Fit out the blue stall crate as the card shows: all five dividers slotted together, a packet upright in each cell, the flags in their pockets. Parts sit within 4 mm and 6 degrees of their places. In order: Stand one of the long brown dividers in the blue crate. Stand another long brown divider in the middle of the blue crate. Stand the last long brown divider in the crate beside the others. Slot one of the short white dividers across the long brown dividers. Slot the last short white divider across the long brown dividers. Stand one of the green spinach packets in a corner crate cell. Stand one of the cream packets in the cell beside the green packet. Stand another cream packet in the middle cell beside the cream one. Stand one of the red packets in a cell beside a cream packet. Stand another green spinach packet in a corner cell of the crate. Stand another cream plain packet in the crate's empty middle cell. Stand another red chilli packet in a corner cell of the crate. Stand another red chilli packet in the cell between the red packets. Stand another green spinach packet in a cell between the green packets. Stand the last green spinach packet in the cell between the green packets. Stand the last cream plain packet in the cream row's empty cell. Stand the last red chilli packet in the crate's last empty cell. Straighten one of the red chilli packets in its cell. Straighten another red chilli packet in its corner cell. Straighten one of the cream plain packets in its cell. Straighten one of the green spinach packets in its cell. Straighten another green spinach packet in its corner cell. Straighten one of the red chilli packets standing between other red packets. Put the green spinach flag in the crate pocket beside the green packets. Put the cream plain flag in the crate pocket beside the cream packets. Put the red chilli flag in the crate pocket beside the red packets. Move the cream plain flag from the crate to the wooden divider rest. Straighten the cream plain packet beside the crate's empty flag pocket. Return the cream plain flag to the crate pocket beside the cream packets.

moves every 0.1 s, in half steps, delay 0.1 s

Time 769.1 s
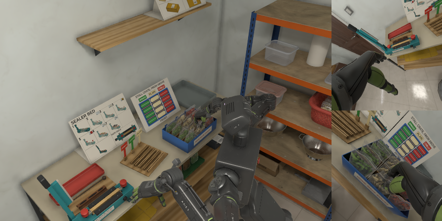C538 R536815618501600498411502545001t515538625i521554625m504554625r490540566l479539559e634762605 L469758433499600501594501465096t515512623i521394624m504394625r487393622l472396602e537733366

R496498503497502496500
R496498503497502495500
R498498502497502495500
R498496502497500496500
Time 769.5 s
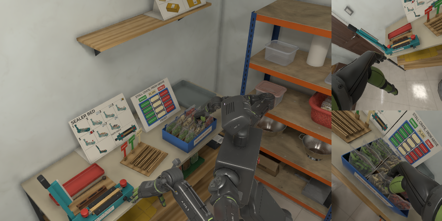C538 R536815618504600496411506546001t515538625i521554625m504554625r490540566l479539559e632761607 L469758433499600501594501465096t515512623i521394624m504394625r487393622l472396602e537733366

R496496503495500497500
R498498500495502497500
R498500502497502496500
R498502500
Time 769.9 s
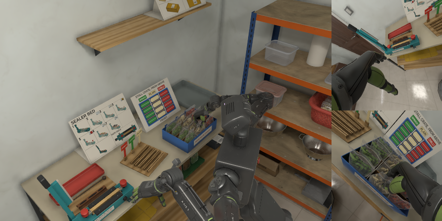C538 R536815618507600493412509546001t515538625i521554625m504554625r490540566l479539559e631761608 L469758433499600501594501465096t515512623i521394624m504394625r487393622l472396602e537733366

R498506500500500498500
R498512500
R498516500
hold
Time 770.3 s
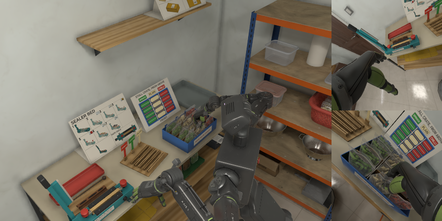C538 R536817618508599492412511546001t515538625i521554625m504554625r490540566l479539559e630760609 L469758433499600501594501465096t515512623i521394624m504394625r487393622l472396602e537733366

R500502500
hold
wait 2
Rt500497500i502504500m502503500
Rt501487499i504515500m503515500
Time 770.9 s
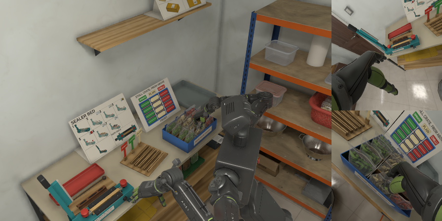C538 R536818618508599492412511546001t515538625i521554625m504554625r490540566l479539559e630760609 L469758433499600501594501465096t515512623i521394624m504394625r487393622l472396602e537733366

Rt501485499i504517500m504517500
R498494500t500491499i501510500m501509500
R498476500t500498500i500501500
R498458500t500502501m499498501
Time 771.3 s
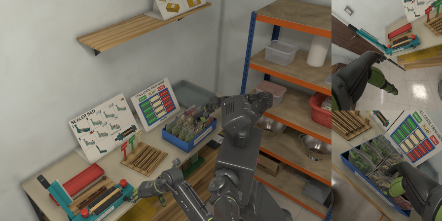C538 R536818618508599492412511547029t515525624i525569625m507569625r490540566l479539559e630760609 L469758433499600501594501465096t515512623i521394624m504394625r487393622l472396602e537733366

R498446498e500506500
R498440498i499499500e498508502
R498446500e496506503
R500460500
